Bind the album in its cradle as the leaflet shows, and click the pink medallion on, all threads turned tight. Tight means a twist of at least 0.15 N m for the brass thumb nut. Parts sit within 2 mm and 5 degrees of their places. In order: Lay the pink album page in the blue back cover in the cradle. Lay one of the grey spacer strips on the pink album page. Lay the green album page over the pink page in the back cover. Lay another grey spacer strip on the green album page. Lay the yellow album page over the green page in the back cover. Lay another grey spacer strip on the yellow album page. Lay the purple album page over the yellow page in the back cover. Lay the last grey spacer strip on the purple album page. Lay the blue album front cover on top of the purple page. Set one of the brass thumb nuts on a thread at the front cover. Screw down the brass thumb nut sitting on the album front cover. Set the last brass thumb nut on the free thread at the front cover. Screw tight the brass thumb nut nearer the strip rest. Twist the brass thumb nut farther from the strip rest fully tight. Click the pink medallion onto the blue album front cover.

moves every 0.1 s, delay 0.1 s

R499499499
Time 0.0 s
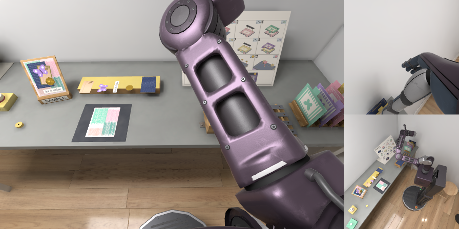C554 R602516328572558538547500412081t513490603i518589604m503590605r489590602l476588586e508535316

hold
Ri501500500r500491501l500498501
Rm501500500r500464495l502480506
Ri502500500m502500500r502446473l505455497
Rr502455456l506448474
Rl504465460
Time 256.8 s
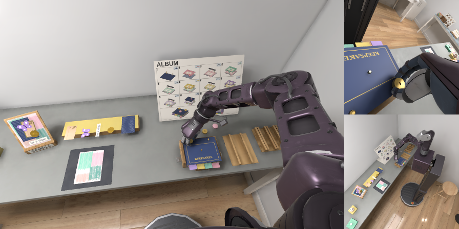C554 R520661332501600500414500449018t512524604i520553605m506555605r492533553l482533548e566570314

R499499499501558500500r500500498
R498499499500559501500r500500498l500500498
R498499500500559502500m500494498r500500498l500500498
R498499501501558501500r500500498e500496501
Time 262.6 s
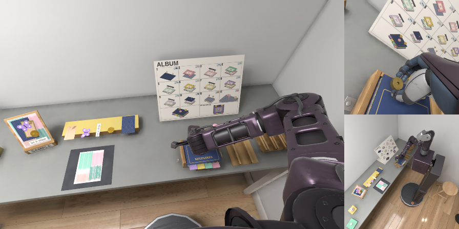C554 R520660333500600500509500600024t512519604i519557605m505556604r492533549l482534544e574579306

Rt501500500i500501500m500503501r500500503l501499502
Rl501499504
Ri500501500r500501504
Rr500501503l500500503
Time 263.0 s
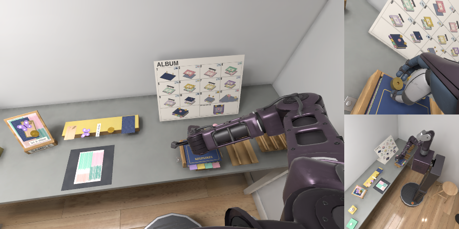C554 R520660333500600500509500600028t512519604i520559605m505559605r492533552l482532547e575579306

Rr500501503l500500502
Rr500500502
R499500499500488500500e506492500
R499500499500465500500
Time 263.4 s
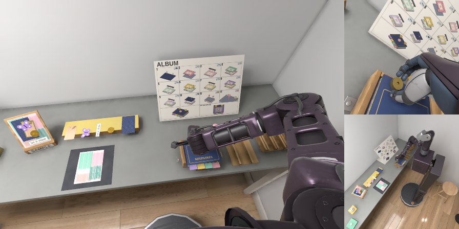C554 R520660333500600500507500600028t512519604i520559605m505559605r492534555l482532550e575579306

R500500499500448500500e521476496
R501500499500443500500
R500499499500441500500
R498499499500441500500
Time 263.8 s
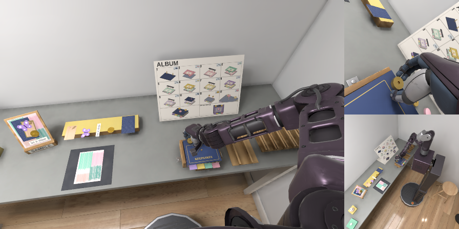C554 R520661333500600500441500581028t512519604i520559605m505559605r492534555l482532550e581571306

R498499500500441501500
R499499500500442500500
R499499499500442500500e474494516
R499499499500442500500e476508511
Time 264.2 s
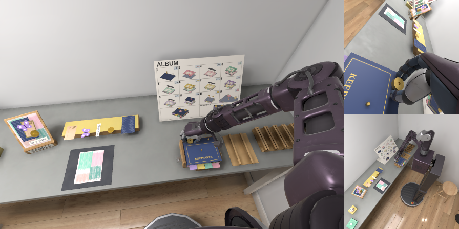C554 R519660333500600501400500509028t512519604i520559605m505559605r492534555l482532550e576563311

R500500498500441499500e477518507
R500499499500441499500e475524505
R500500499500442499500t500505500i500496500m500495500
R500500498500443499500
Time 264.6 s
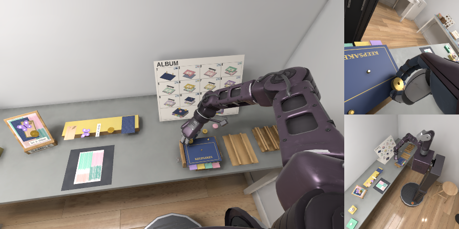C554 R520660333499600501427500431028t512519604i520559605m505559605r492534555l482532550e566568315

R498499498499455499500i500496500m500495500
R498499499499477499500t500504500i500496500m500502500
R499500498500506500500t500503499i500499500m500499499
R500500498501534500500t500508498i500498499m500496498r499500498l500501499
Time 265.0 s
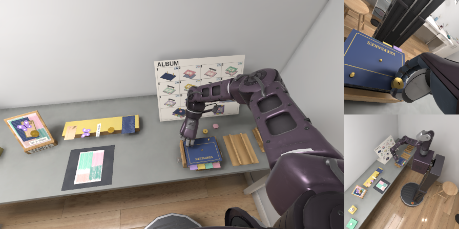C554 R520660332500600500469500405020t513523605i520555605m505556605r492534555l482532550e553572318

R500500498500552500500t500509497i499497498m500494498l501500498
R500500499500558500500t502510498i499496499r500500497
R499499499500560500500t502510497m499494498l501500498
R499499499500560501500r500500498l500500498
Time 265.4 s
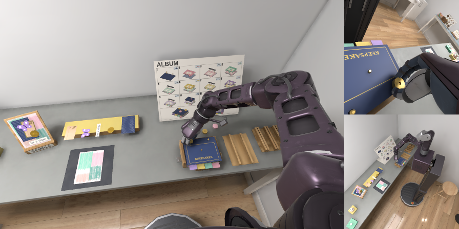C554 R520661332501600500415501448018t512525604i520554605m506556605r492534553l483533548e566570314

R499499499500559501500t502509498r500500498l500500498
R498499499500559501500r500500498l500500498
R497499499500559501500
R498499500500558501500t501510497i500495498m500493498r500500498l500501498e501497500
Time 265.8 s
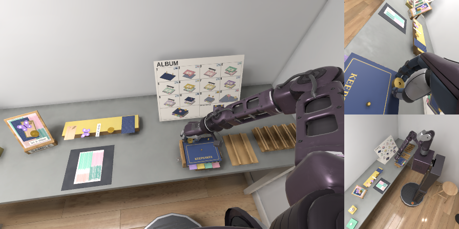C554 R519661333500600500405500530018t512524604i520554605m505555605r492533550l482533546e577564310

R499499500501558500500e509516491
R501499499500558499500t502513497i500497499m500495499r500501498e512533484
R501499499500558499500l500501499
R501500499500558499500t502512497m500494498
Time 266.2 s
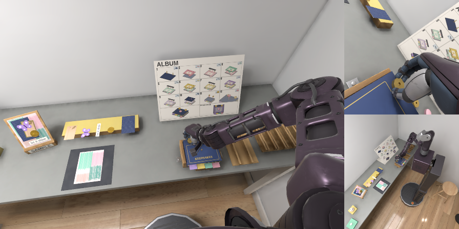C554 R520660333499600500458500591017t512524604i520553605m505555605r492534548l482534544e579569308

R499500499500546499500t500505499i499498500m500496499
R499499499500524500500t499499500i500499500m500499500r500499501l500499501
Rt500497500i500501500m500501500
Rt500496499i500503499m500503499
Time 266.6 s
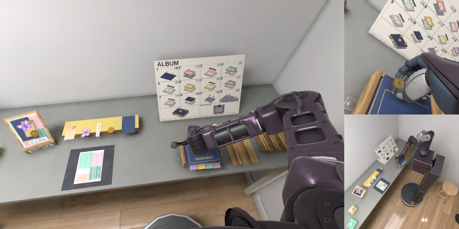C554 R520660332500600500510500600019t512523604i520554605m505556606r492534548l482534544e574578307

hold
Rt500498500
hold
hold
hold
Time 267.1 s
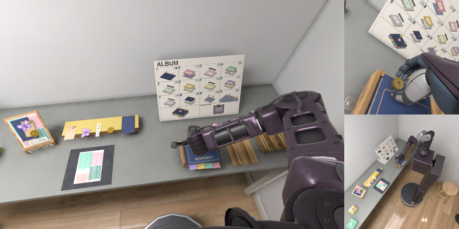C554 R520660332500600500509500600025t512520604i520557604m505559605r492533549l482533544e574578307

Rm500501500r500500501l500500501
Rt500499500i500501501r500500502l500500503
Rt501499500i500502501r500501504
Rl501499502
R500500500500487499500r500500502l501499502
R500500500500465499500r499500503l500500503e515484497
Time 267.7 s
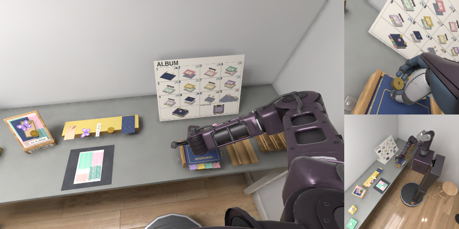C554 R520660332500600500508500600028t513519604i520559605m505560605r492534553l482533547e574578307

R500500499500449500500r499500502l500500502
R500499499500442500500
R499499499500440500500r500500501
R499499499500441500500
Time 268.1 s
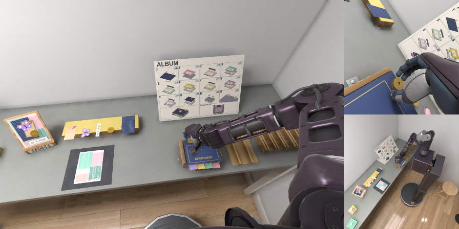C554 R520660333501600500441500580028t513519604i520559605m505560605r491534555l482533550e581571306

R498499500500441501500
R499499500500442500500
R499499499499441500500e472495517
R499499499499441500500e477509510
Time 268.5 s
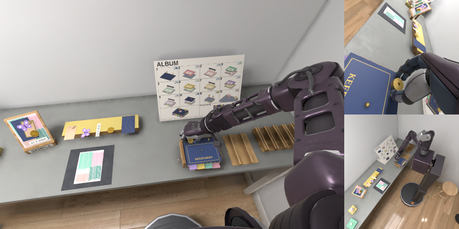C554 R519660333500600501400499509028t513519604i520559605m505560605r492534555l482533550e576563311

R501500498499442499500e480520505
R501500499500442499500
R500500499500442499500t500504500i500495500m500495500e465519508
R498500499500443499500
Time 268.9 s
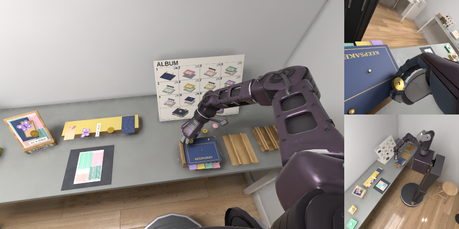C554 R520660333499600501427500432028t513519604i520559605m505560605r492534555l482533550e565568315

R499500498500455499500t500504500
R498499498500476499500t500504500i500497500m500496500
R499499498500506500500t499500500i500499500m501500500
R500500498500534500500t500504499i499497499m500498499r500500499
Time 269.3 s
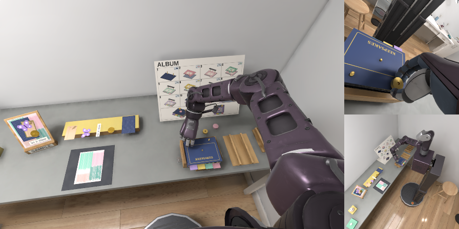C554 R520661332500600500465500406020t513522605i520555606m505554605r492534555l482533550e555572317

R500500499500551500500t500509498i499495499m500497499r500500498l500501498
R500500499500558500500t502512497i499495498m499495498l501500498
R499499499500559500500r500500497
R498499499500559501500t503511497i499495498m499492497l501500498
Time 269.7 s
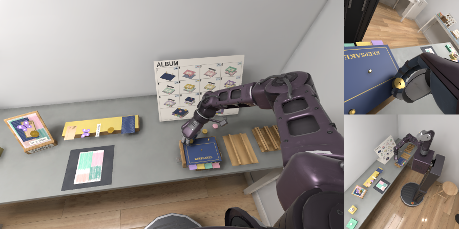C554 R520661333501600500415501448018t512524604i520553605m505555605r492534554l482533548e566570314

R498499499501560501500i499495499r500500498
R498499499501559501500t503509498m500493498r500500498l500500498
R498498500500559501500t502508498i499497499m500495498r500500498l500500498e500483504
R498498501500558501500t503509498i499496499m500494498r500500498e500496501
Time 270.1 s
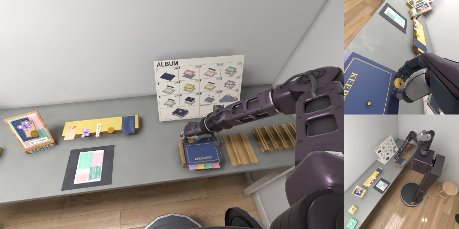C554 R519661332500600500404500529017t512524604i520553605m505555605r492534551l482533546e577564310

R500499501501558499500t503511497r500500498l500501498e507516492
R500500500501558499500t504512497m500494498r500501498e511534484
R502500499500559499500t504511497e503539486
R502500499500558499500t505510498i500498500l500501499
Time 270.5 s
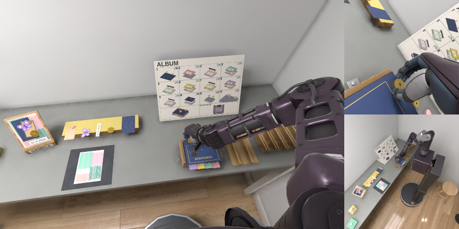C554 R519661333500600500458500591017t511524604i520552605m505555605r492534549l482534544e579569308

R501500499500546499500t502504499i500499500m500496499
R500499499501524499500t499499500m500499499r500499501l500500501
Rt499496500i499501499m499500499l500499501
Rt499495500i499503499m499502499
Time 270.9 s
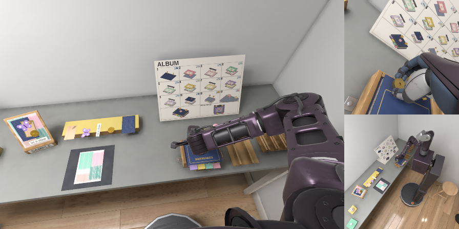C554 R520660332500600500509500600020t511523604i520553605m506558606r492534549l482534544e575579306

hold
R501500500i499502500
Rm500501500
hold
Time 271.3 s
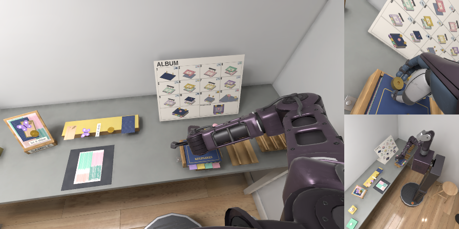C554 R520660332501600500509500600026t511519604i519557605m505559605r492533549l482534544e574579306

Ri500499500
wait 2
R499493500t501495500i500506500m500505500r500500502l500500501
R500486501500498500500l501499502
R505486510500491501500t502496500r500501504l501499504
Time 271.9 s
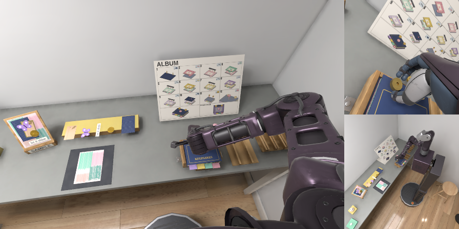C554 R520659333501600500509500600031t511517604i519560605m505562605r492533550l482533545e575579307

R511490520501483501500i501503500e519479496
R516496527501477502500r500501503l500500503e519478495
R517501529501475502500r500500502
R518506527501475501500
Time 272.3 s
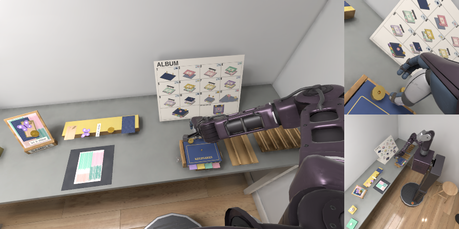C554 R525656341498600501483499599037t513514604i520564605m505564605r492534554l482533549e581572305

R518508525501474500500r500500501l500500501
R519512521501474500500
R520516517500475500500
R521521513499475499500
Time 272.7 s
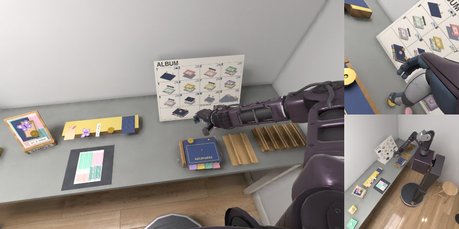C554 R534661352498600501445498584037t513514604i520564605m505564605r492534555l482533550e583568305

R519523510499477498500
R513522505500484498500
R505517501500493499500
R501510499
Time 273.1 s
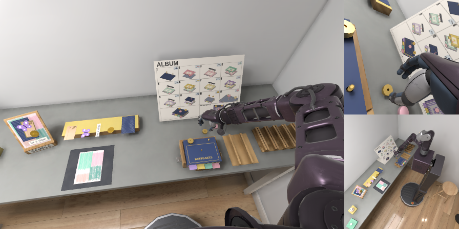C554 R540669355500600500427500569037t513514604i520564605m505564605r492534555l482533550e579572306

hold
hold
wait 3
R499498499
hold
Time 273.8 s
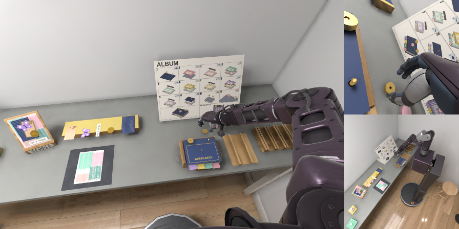C554 R540671355500600500427500568037t513514604i520564605m505564605r492534555l482533550e578575306

hold
R499499499
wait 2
R499505499
R499511499
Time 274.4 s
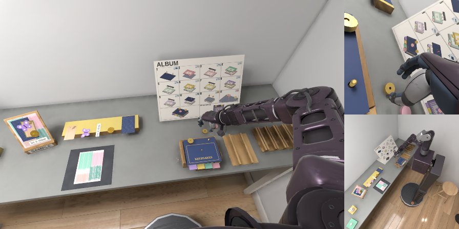C554 R540671355500600500427500568037t513514604i520564605m505564605r492534555l482533550e578574306

R499516499
R499517499
R500514499
R499510499t500506500i500495500m500494500
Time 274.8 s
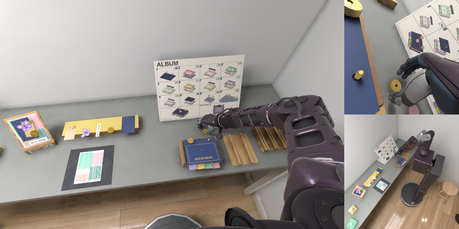C554 R540678355500600500427500568037t513514604i520564605m505564605r492534555l482533550e575581305

Rt500512500i500489500m500488500
Ri500489500m500488500
Rt500502500i499499500m500499500
Rt501508498i499498499m500497498r500500499l500500499
